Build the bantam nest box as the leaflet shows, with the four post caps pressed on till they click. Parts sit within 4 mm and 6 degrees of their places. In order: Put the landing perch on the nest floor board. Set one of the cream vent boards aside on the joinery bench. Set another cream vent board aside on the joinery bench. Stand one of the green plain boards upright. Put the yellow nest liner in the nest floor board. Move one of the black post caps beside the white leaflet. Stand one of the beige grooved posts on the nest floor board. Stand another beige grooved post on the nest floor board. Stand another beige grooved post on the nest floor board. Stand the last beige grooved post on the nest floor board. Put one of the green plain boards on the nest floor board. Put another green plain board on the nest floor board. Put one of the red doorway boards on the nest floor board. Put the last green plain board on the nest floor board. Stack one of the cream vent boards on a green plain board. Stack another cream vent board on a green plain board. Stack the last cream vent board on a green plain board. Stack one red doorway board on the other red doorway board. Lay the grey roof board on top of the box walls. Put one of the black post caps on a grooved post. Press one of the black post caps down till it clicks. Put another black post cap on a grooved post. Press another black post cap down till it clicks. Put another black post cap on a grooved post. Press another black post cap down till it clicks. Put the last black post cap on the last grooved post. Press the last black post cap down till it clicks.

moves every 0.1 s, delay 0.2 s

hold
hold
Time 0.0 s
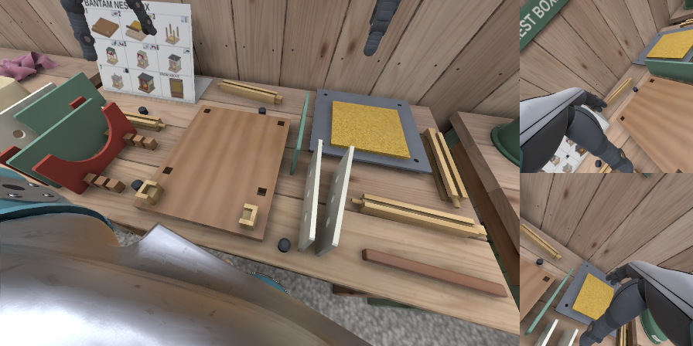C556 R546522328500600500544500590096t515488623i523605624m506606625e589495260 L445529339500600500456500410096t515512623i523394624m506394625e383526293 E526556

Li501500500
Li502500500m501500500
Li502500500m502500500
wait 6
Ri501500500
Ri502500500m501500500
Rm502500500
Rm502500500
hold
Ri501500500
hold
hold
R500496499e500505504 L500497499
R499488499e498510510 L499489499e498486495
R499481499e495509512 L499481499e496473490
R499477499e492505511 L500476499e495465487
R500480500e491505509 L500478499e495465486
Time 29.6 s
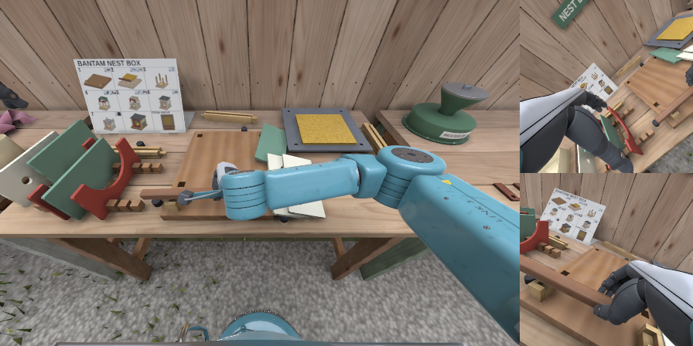C547 R475595320460591511500488599018t515530624i524563625m507563625e567558301 L404532304500600500500500400096t515512623i523394624m506394625e370521228 E500548

R499500496512501499500
R500500497509500499500
R500502499505500499500
R500504500
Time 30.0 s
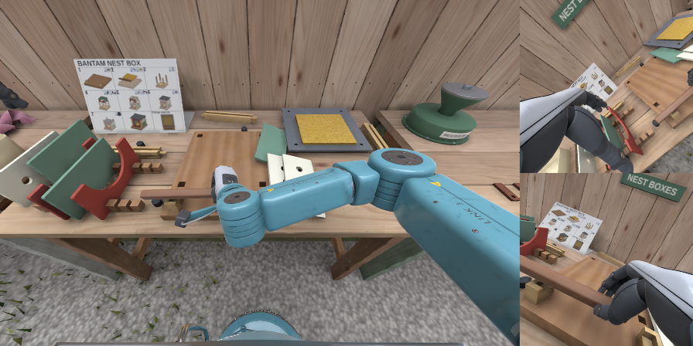C547 R474595320461588527500471596018t515530624i524563625m507563625e564559301 L404532304500600500500500400096t515512623i523394624m506394625e370521228 E500548

R500505500
R500504500
R499502500
R498501500500500501500e498497501
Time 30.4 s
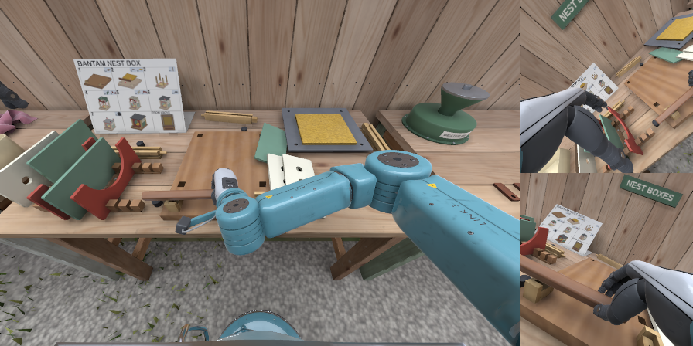C547 R474596320462588529500469595018t515530624i524563625m507563625e563560301 L404532304500600500500500400096t515512623i523394624m506394625e370521228 E500548

R498501499500500502500t504523492i497487496e500499500
R500502499500500503500
R501502498499500502500
R501501498497500501500
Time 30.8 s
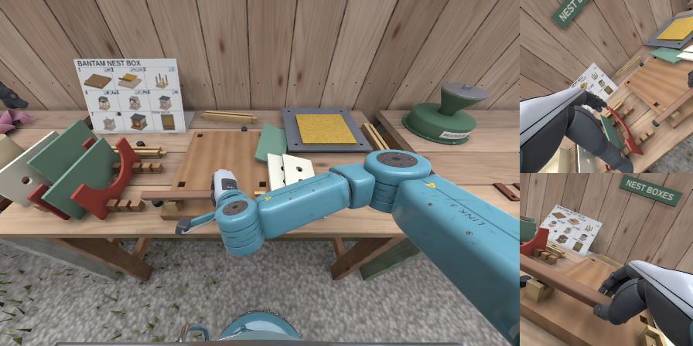C547 R474597319461587529501468595018t515530624i524563626m507563625e563560301 L404532304500600500500500400096t515512623i523394624m506394625e370521228 E500548

R500500501492500500500t503522492m499491495
R500501504487500500500m499491496
R500501505486500500500i498487495
R501501504487500500500t503524492i498486495m500490496
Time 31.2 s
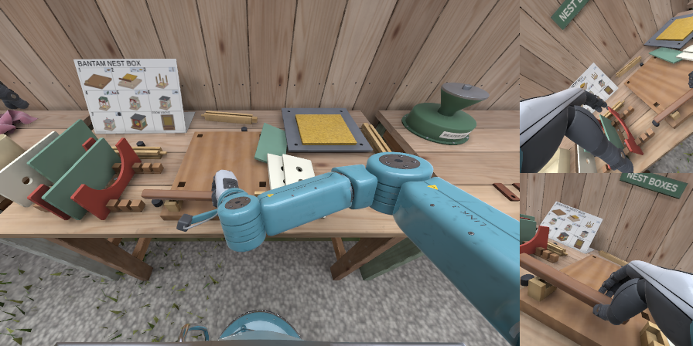C547 R474598319460589522501476597018t516530624i523563626m506563625e564561301 L404532304500600500500500400096t515512623i523394624m506394625e370521228 E500548

R500502503t503525491m500489496e503497501
R500504502t503526490i498485494m500489495e502498501
Ri498485495
R501501500500500500500
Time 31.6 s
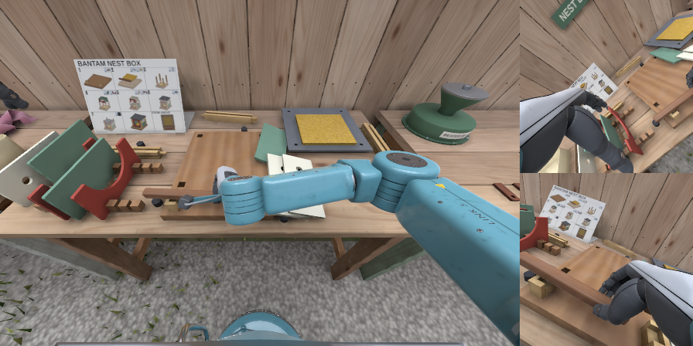C547 R474599320460591509501490600018t516530624i523563626m506563625e566560301 L404532304500600500500500400096t515512623i523394624m506394625e370521228 E500548

hold
R500500500
hold
R500497500
R500492500
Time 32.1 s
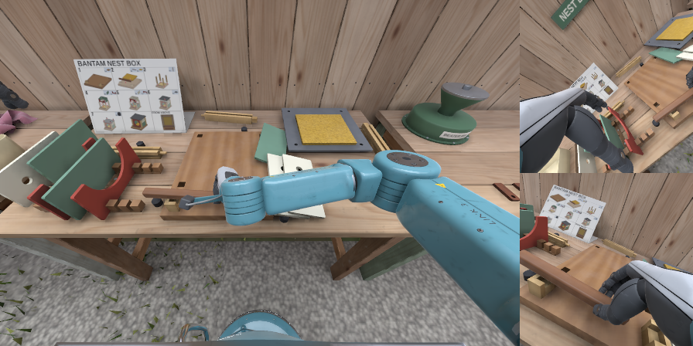C547 R474599320459591509501490600018t516530624i523563626m507563625e566560301 L404532304500600500500500400096t515512623i523394624m506394625e370521228 E500548

R500490500
R499490499
R499493500t502525491
R500496500
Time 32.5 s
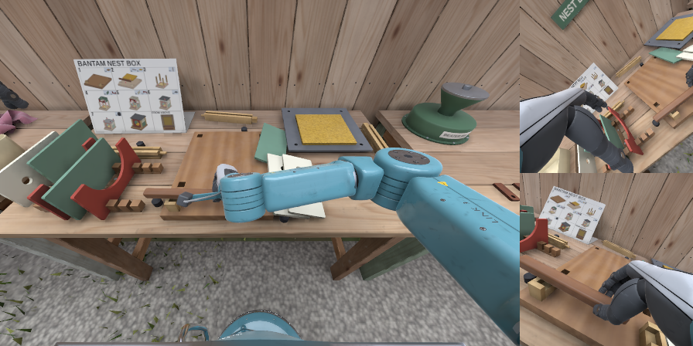C547 R474596320460591509501490600018t516530624i523563626m507563625e566559301 L404532304500600500500500400096t515512623i523394624m506394625e370521228 E500548

hold
hold
hold
R502504501500498502500t502524491i499486495m499490496
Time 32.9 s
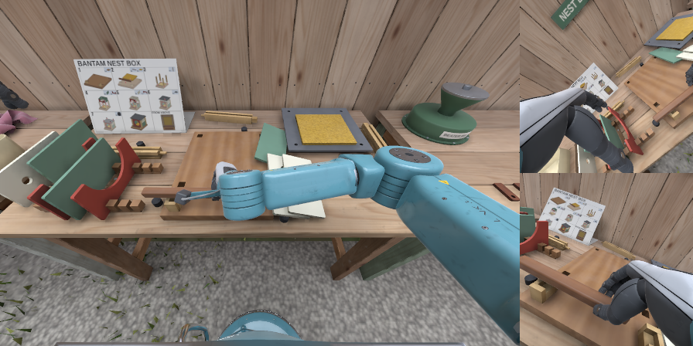C547 R474595320460591509501490600018t516530624i523563626m507563625e566558301 L404532304500600500500500400096t515512623i523394624m506394625e370521228 E500548

R504507501501497503500
R504506500
R501502500500499501500
hold
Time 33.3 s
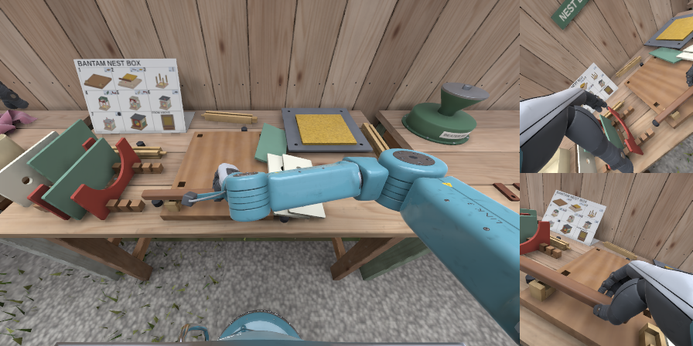C547 R475597320457590509499490599018t515530624i524563626m506563625e568559301 L404532304500600500500500400096t515512623i523394624m506394625e370521228 E500548

R500500500
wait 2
R500499499504500500500
R500499499508501500500
R500498498511501500500e495499500
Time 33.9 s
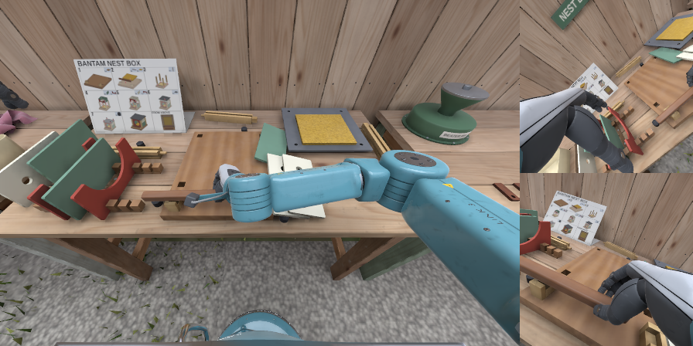C547 R475597320457590508498490599018t515530624i524563626m506563625e569560301 L404532304500600500500500400096t515512623i523394624m506394625e370521228 E500548

R500498497513501499500
R500498498512501499500
R501499498509501499500
R501501499505500500500
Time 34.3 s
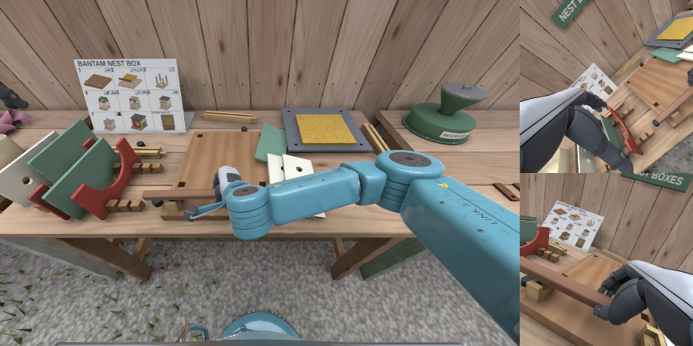C547 R475597320458588522499475597018t515530624i525562625m506563625e567560301 L404532304500600500500500400096t515512623i523394624m506394625e370521228 E500548

R500504499
R499505500
R499504500
R498502500
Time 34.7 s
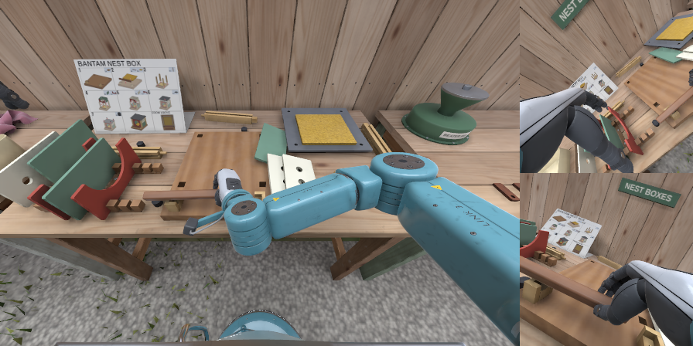C547 R475597320459586530499467594018t515530624i525562625m506563625e566561300 L404532304500600500500500400096t515512623i523394624m506394625e370521228 E500548

R498501500
R499501500500500501500
R500503499500500503500
R501503498499500502500
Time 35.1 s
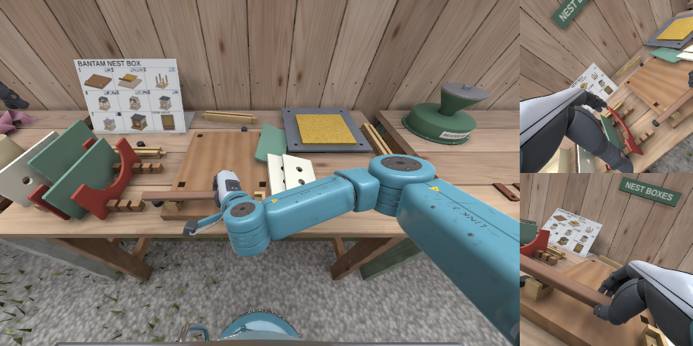C547 R475598320458586530499467594018t515530624i525562625m506563625e566562300 L404532304500600500500500400096t515512623i523394624m506394625e370521228 E500548

R501501498497500501500
R500500500492500500500t504523492i497487495
R500501503487500500500e504494502
R500501505485500500500
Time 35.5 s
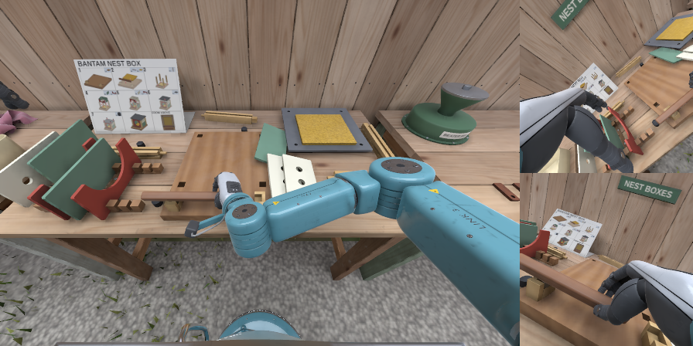C547 R475599319456585528500469595018t515530624i525562625m506563625e567563300 L404532304500600500500500400096t515512623i523394624m506394625e370521228 E500548

R501500505487500500500t503525491
R501502503493500500500
R500503501
R500503500
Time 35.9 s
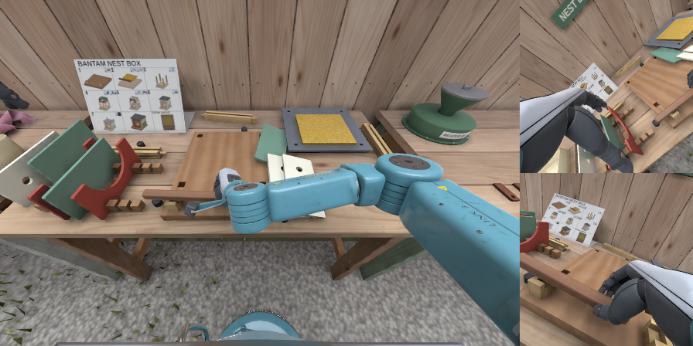C547 R475600320457589511500487599018t516530624i523563625m506563625e568561300 L404532304500600500500500400096t515512623i523394624m506394625e370521228 E500548

hold
Rt503526490i498485495m499489495
hold
hold
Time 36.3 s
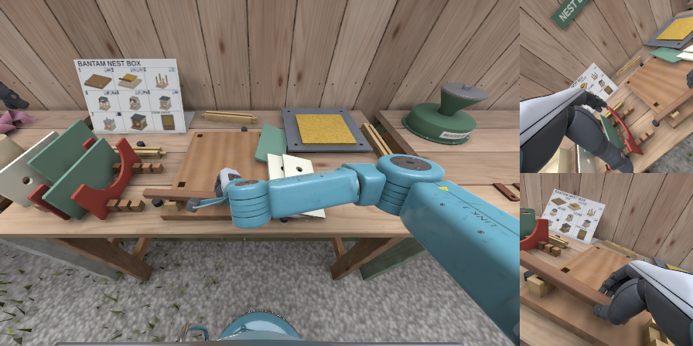C547 R475601320456589510500489599018t516530624i524563625m506563625e569562300 L404532304500600500500500400096t515512623i523394624m506394625e370521228 E500548

R500493500
R500486500
R500484500
R500488500e499491503
R500493500
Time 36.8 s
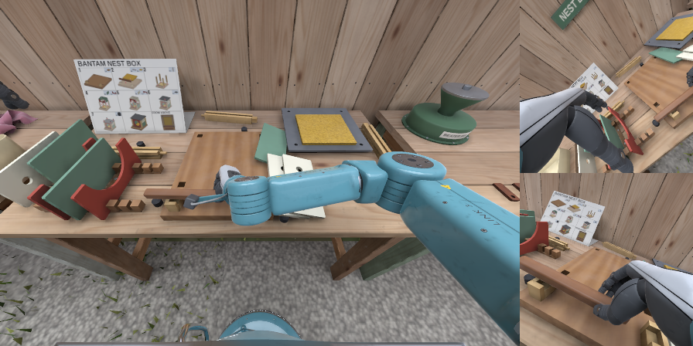C547 R475597321457590510500489599018t516530624i524563625m505563625e569561300 L404532304500600500500500400096t515512623i523394624m506394625e370521228 E500548

hold
hold
hold
R500500499503500500500
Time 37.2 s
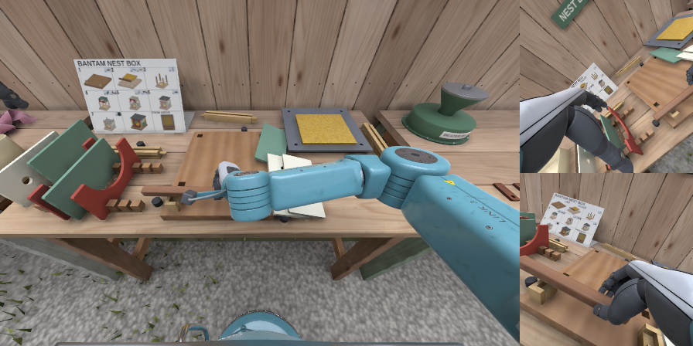C547 R475595320457590510500489599018t516530624i524563625m505563625e568558301 L404532304500600500500500400096t515512623i523394624m506394625e370521228 E500548

R500501499507499499500
R501503498510499499500
R502503497512499499500
R502503497511499499500
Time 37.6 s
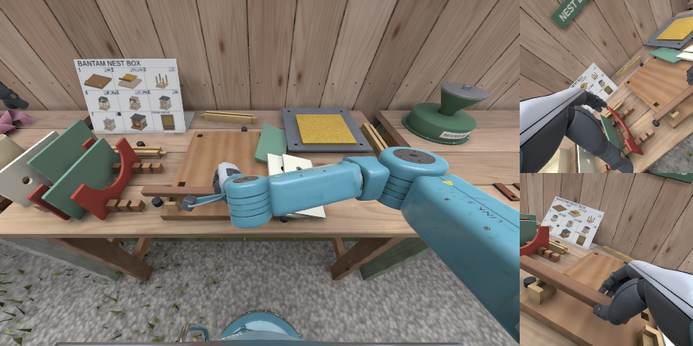C547 R475595320457589516499482598018t516530624i524563625m505563625e568559301 L404532304500600500500500400096t515512623i523394624m506394625e370521228 E500548

R501503498508499499500
R500504499505499499500
R500504500
R500504500
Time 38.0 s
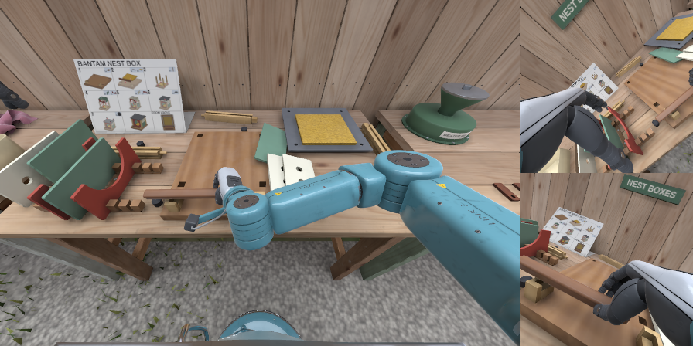C547 R476596320458587527498469595018t515530624i524563625m505563625e568560301 L404532304500600500500500400096t515512623i523394624m506394625e370521228 E500548

R500503500
R499502500t502526491m500489496
R498501500e498497501
R498502500500500502500
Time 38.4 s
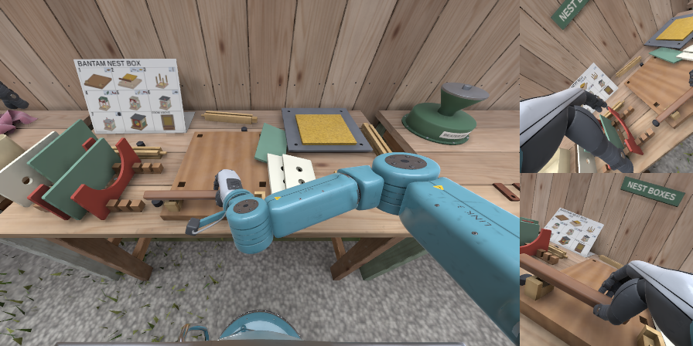C547 R476598320459587528497468595018t515530624i524563625m505563625e567561300 L404532304500600500500500400096t515512623i523394624m506394625e370521228 E500548

R500503500499500503500
R501503498t502524492i498486495m500490496
R501501497497500501500
R500500500492500500500t502522492i498487495
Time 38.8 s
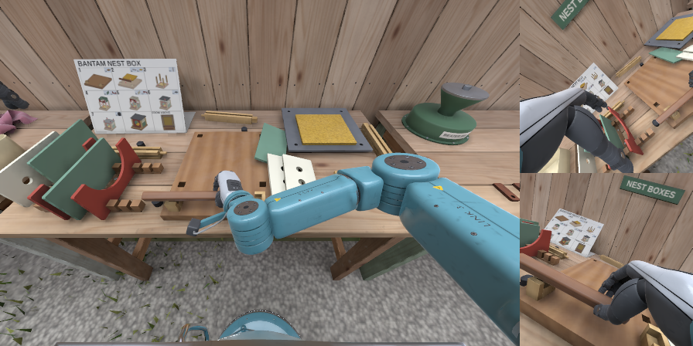C547 R475599320457586527498469595018t515530624i524563625m506563625e567561300 L404532304500600500500500400096t515512623i523394624m506394625e370521228 E500548

R500501503487500500500m500491496
R500500504486500500500t502521493i498488496
R500501504487500500500t502523492i498487496
R500502503t502525491i498486495m499490496
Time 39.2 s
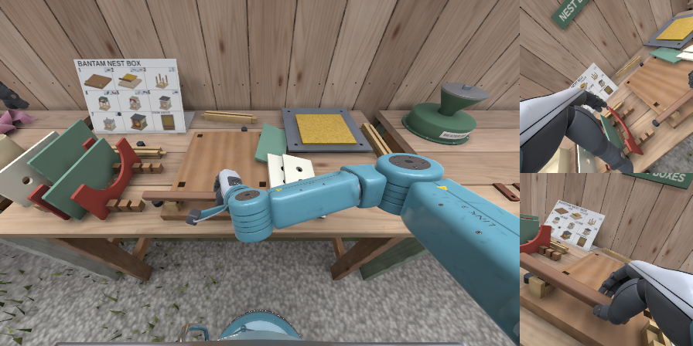C547 R475599320456589516499481598018t515529624i524563625m507563625e569561300 L404532304500600500500500400096t515512623i523394624m506394625e370521228 E500548

R501503502e502498501
R501503500
hold
hold
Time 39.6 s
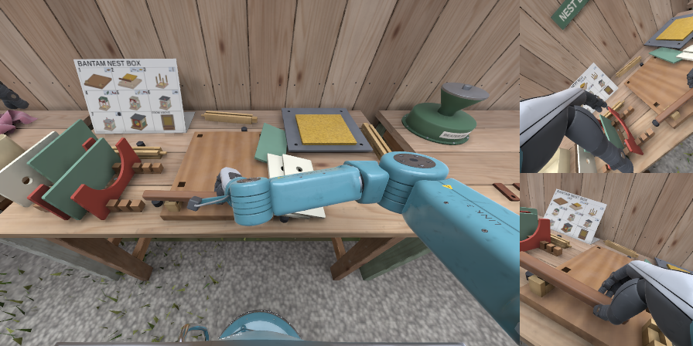C547 R475600320457590508498490599018t515529624i524563625m506563625e570561300 L404532304500600500500500400096t515512623i523394624m506394625e370521228 E500548

R500494500
R500488500
R500486500
R500489500499499500500
R500494500
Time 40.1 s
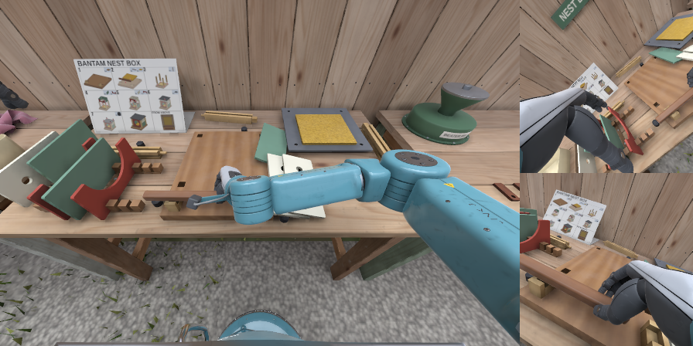C547 R475598320457590508499490599018t515529624i524563625m506563625e570559301 L404532304500600500500500400096t515512623i523394624m506394625e370521228 E500548

hold
hold
R499501500500502500500
R498503500500503499500
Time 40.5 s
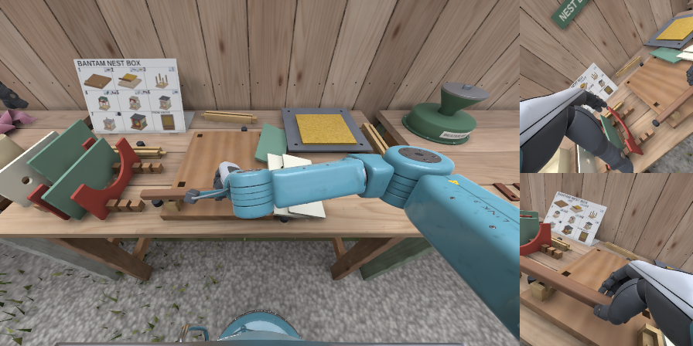C547 R475595320457590507498491600018t515529624i524563625m506563625e570558301 L404532304500600500500500400096t515512623i523394624m506394625e370521228 E500548

R497504500500503499500
R497503499499502499500
hold
R500501500500501500500
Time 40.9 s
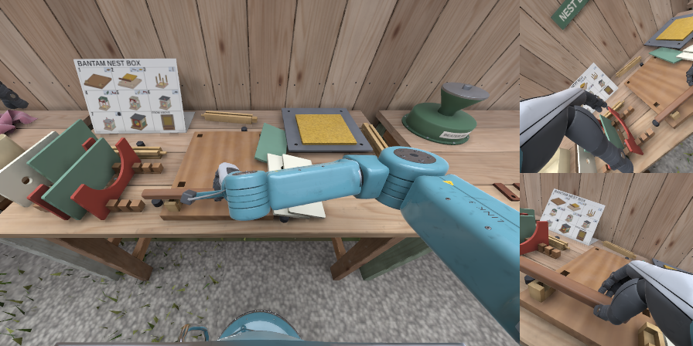C547 R475596320458590509501491600018t515529624i524563625m506563625e568559301 L404532304500600500500500400096t515512623i523394624m506394625e370521228 E500548

hold
R500500500
hold
R500499500502500500500
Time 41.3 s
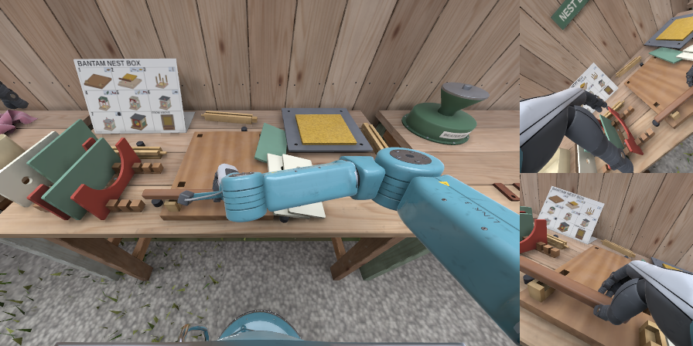C547 R474597320459591509502491600018t515529624i524563625m506563625e567559301 L404532304500600500500500400096t515512623i523394624m506394625e370521228 E500548

R500499499505500499500
R500498498509499499500e497496501
R500497497512499499500
R500497497513499499500
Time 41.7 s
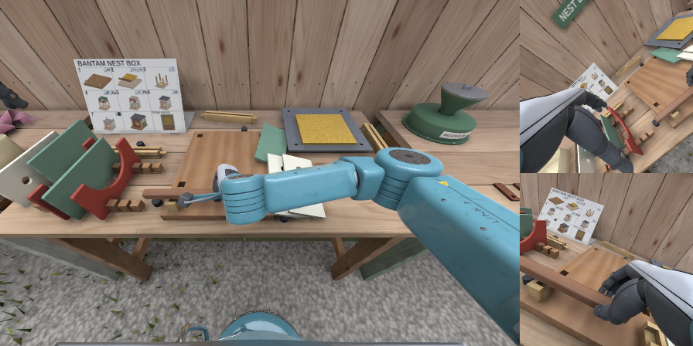C547 R474597320459591512502488599018t515529624i524563625m506563625e566559301 L404532304500600500500500400096t515512623i523394624m506394625e370521228 E500548

R500499497510500499500t504525491
R500501498507500499500
R500503499
R500504500
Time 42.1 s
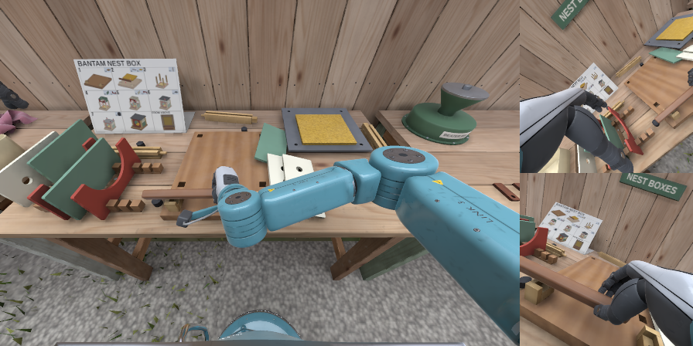C547 R475596320460588526501472596018t515529624i524562625m506563625e564558301 L404532304500600500500500400096t515512623i523394624m506394625e370521228 E500548

R500504500
R499503500
R498501500
R498501500500500501500
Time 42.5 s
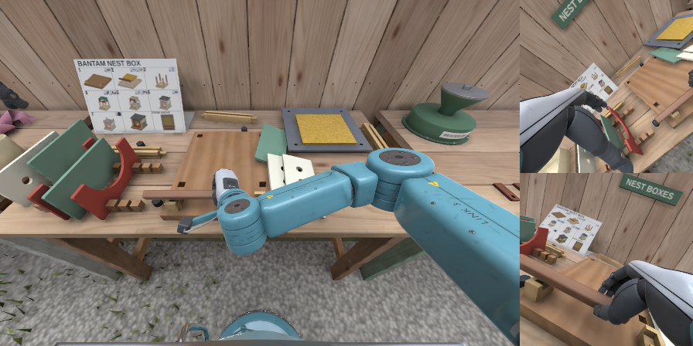C547 R475597320461588529501469595018t515529624i524563625m506563625e564559301 L404532304500600500500500400096t515512623i523394624m506394625e370521228 E500548

R499502500500500502500
R501503499499500503500
R501502497498500502500
R501501498495500500500
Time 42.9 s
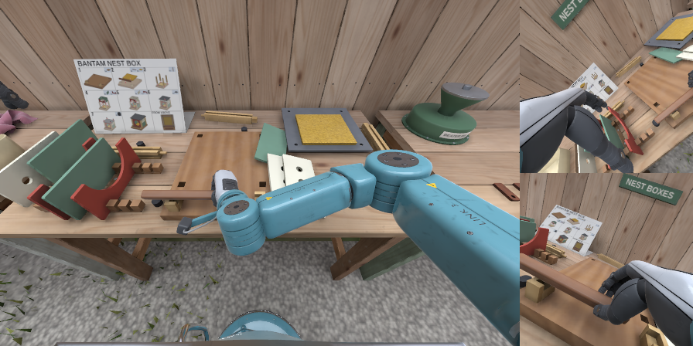C547 R474598320460587529501469595018t515529624i524563625m506563625e564560301 L404532304500600500500500400096t515512623i523394624m506394625e370521228 E500548

R500500502489500500500e503494502
R500500505486500500500
R501500505486500500500
R501502504490500500500
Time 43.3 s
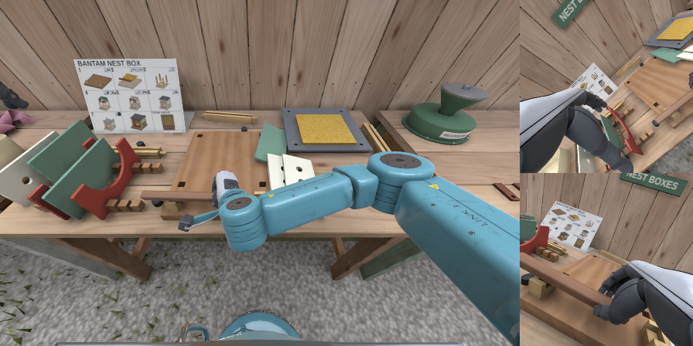C547 R474599319459589521501477597018t515529624i524563625m506563625e565560301 L404532304500600500500500400096t515512623i523394624m506394625e370521228 E500548

R500503502
R500504501
hold
hold
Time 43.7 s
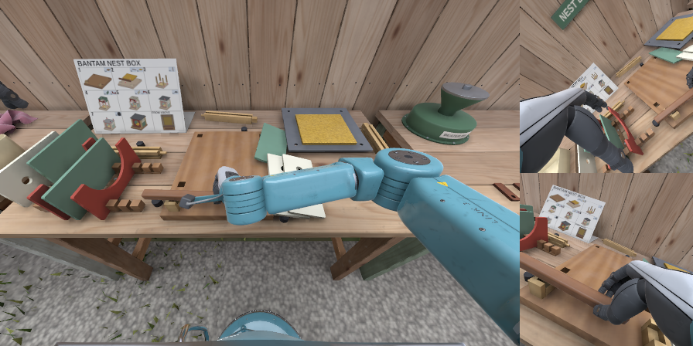C547 R474599320459591508501491600018t515529624i524563625m506563625e567559301 L404532304500600500500500400096t515512623i523394624m506394625e370521228 E500548

hold
R500493500
R500487500
R500486500
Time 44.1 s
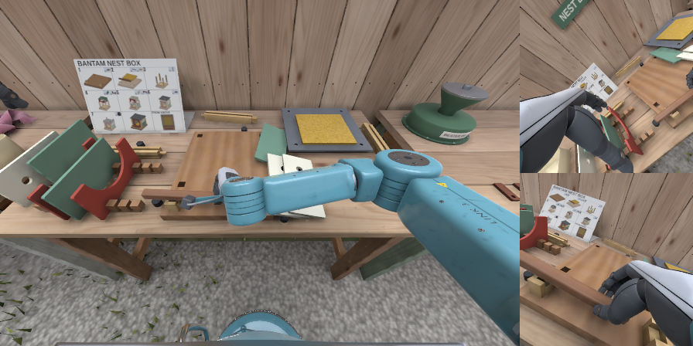C547 R474600320459591509501491600018t515529624i524563625m506563625e567560301 L404532304500600500500500400096t515512623i523394624m506394625e370521228 E500548

R500489500
R500493500
hold
hold
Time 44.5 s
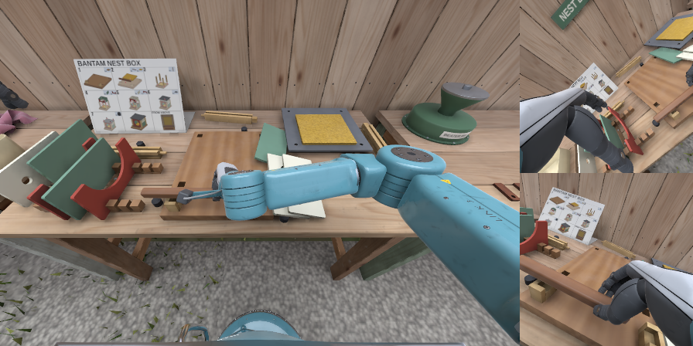C547 R474595320459591509502491600018t515529624i524563625m506563625e566558302 L404532304500600500500500400096t515512623i523394624m506394625e370521228 E500548

hold
R497504500500500499500
R495507500500500497500e491499500
R496506500e492497501
hold
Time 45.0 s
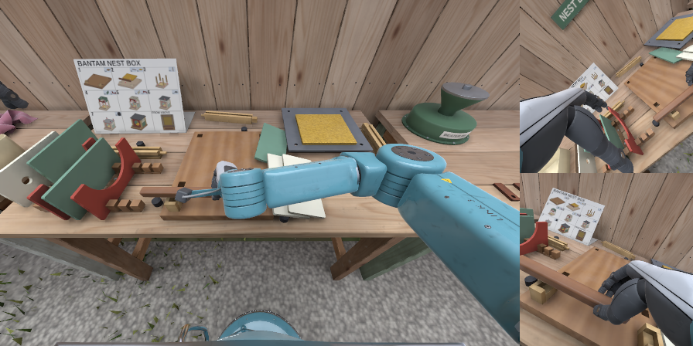C547 R474595320459591509501491600018t515529624i524563625m506563625e566557302 L404532304500600500500500400096t515512623i523394624m506394625e370521228 E500548

hold
hold
hold
R500499499503500500500
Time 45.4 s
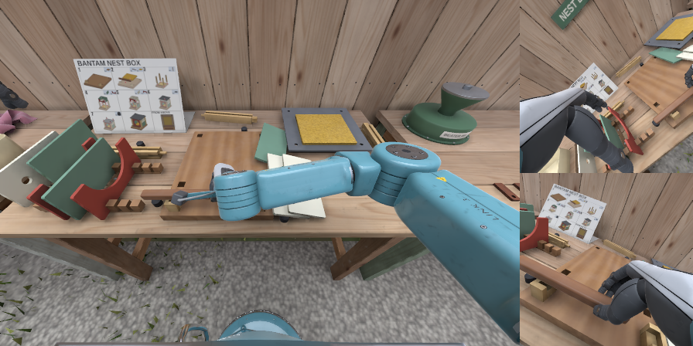C547 R473596320461592509501491600018t515529624i524563625m506563625e564557302 L404532304500600500500500400096t515512623i523394624m506394625e370521228 E500548

R500498497507500500500
R501498496511500499500
R501497496513500499500
R501498497512500499500
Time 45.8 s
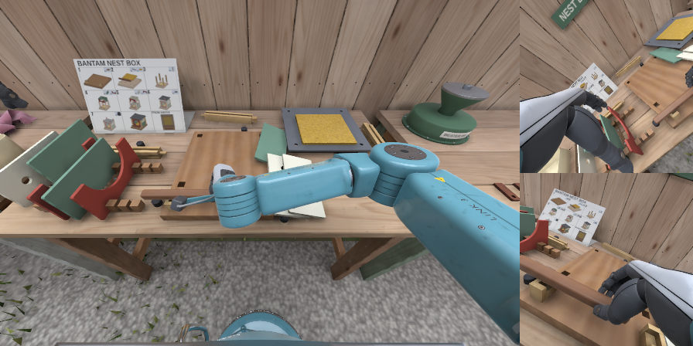C547 R473596320462591515501485599018t515529624i524563625m506563625e563557302 L404532304500600500500500400096t515512623i523394624m506394625e370521228 E500548

R501499498509500499500
R500502499
R500504499502500500500
R500504499
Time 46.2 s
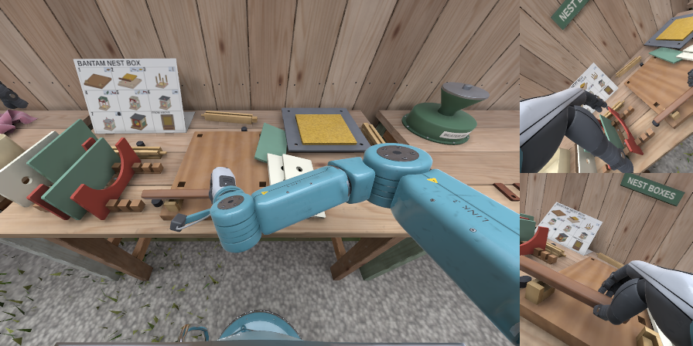C547 R474595319463589528501470595018t515529624i524563625m506563625e562557302 L404532304500600500500500400096t515512623i523394624m506394625e370521228 E500548

R500503500
R498502500
R497501500
R498502500500500501500e499499500
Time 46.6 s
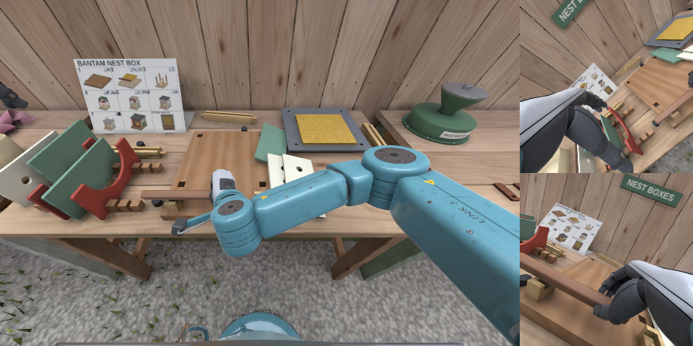C547 R473597319463588529501469595018t515529624i524563625m506563625e561558301 L404532304500600500500500400096t515512623i523394624m506394625e370521228 E500548

R500503500500500503500e502500500
R502502498499500502500
R501501497497500501500
R500500500491500500500
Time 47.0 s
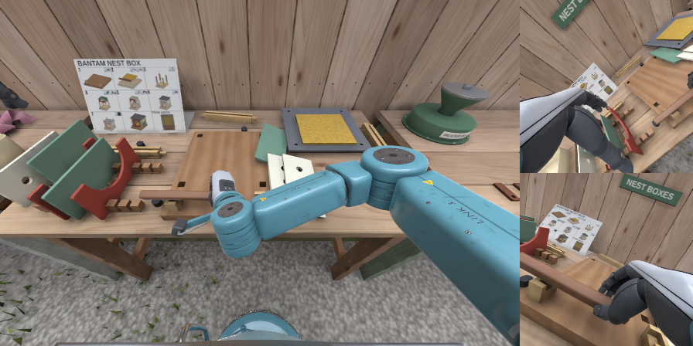C547 R473598319461587529502469595018t515529624i524563625m506563625e561558301 L404532304500600500500500400096t515512623i523394624m506394625e370521228 E500548

R500500504486500500500
R500500506486500500500
R501501505488500500500
R501502503493500500500
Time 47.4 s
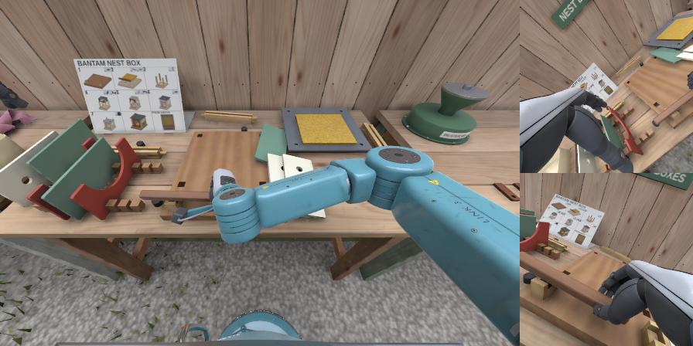C547 R473598319461591517502483598018t515529624i524563625m506563625e563558301 L404532304500600500500500400096t515512623i523394624m506394625e370521228 E500548

R500503501
R500503500
hold
hold
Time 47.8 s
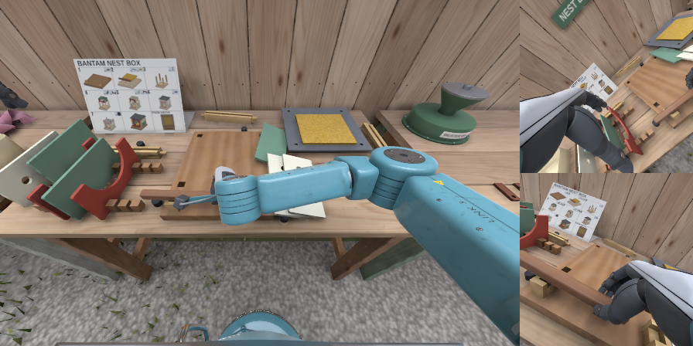C547 R473599320461592509502491600018t515529624i524563625m506563625e564559301 L404532304500600500500500400096t515512623i523394624m506394625e370521228 E500548

hold
R500494500
R500489500e499491502
R500487500
R500489500
